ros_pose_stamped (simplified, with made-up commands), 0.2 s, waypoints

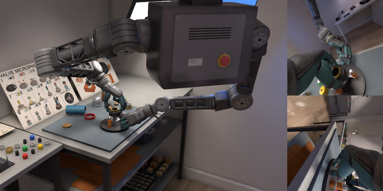R 356 166 37, 67 41 -62, -51 86 2, 4, tips 14 33 124, 16 60 125, 6 44 74, -10 40 66. L 418 200 101, -2 -3 -100, 43 90 -4, 49, tips 16 -14 125, 23 -78 125, 6 -78 126, -11 -43 56. Base. Camera -975 498 738, 89 -28 -37, -29 -96 3
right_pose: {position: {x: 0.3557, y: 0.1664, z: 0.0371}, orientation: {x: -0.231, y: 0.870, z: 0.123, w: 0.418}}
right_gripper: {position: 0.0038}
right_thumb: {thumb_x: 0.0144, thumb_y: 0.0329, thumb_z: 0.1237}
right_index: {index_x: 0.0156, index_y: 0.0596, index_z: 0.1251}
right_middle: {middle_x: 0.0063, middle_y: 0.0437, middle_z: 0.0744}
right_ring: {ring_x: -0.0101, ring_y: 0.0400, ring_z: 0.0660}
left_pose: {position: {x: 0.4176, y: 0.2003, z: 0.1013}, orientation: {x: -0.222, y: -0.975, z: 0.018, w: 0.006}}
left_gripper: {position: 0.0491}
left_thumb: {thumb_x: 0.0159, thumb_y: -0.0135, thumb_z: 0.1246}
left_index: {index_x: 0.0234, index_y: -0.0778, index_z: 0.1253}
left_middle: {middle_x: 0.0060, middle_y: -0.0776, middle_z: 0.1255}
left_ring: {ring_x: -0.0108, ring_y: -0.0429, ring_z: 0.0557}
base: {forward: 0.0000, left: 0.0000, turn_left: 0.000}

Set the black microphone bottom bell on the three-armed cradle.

right_pose: {position: {x: 0.3552, y: 0.1637, z: 0.0234}, orientation: {x: -0.234, y: 0.875, z: 0.113, w: 0.410}}
right_gripper: {position: 0.0099}
right_thumb: {thumb_x: 0.0212, thumb_y: 0.0314, thumb_z: 0.1241}
right_index: {index_x: 0.0146, index_y: 0.0702, index_z: 0.1272}
right_middle: {middle_x: 0.0062, middle_y: 0.0437, middle_z: 0.0744}
right_ring: {ring_x: -0.0101, ring_y: 0.0400, ring_z: 0.0661}
left_pose: {position: {x: 0.4174, y: 0.2000, z: 0.1002}, orientation: {x: -0.455, y: -0.890, z: 0.016, w: 0.014}}
left_gripper: {position: 0.0343}
left_thumb: {thumb_x: 0.0151, thumb_y: -0.0319, thumb_z: 0.1219}
left_index: {index_x: 0.0221, index_y: -0.0666, index_z: 0.1234}
left_middle: {middle_x: 0.0061, middle_y: -0.0693, middle_z: 0.1241}
left_ring: {ring_x: -0.0108, ring_y: -0.0429, ring_z: 0.0556}
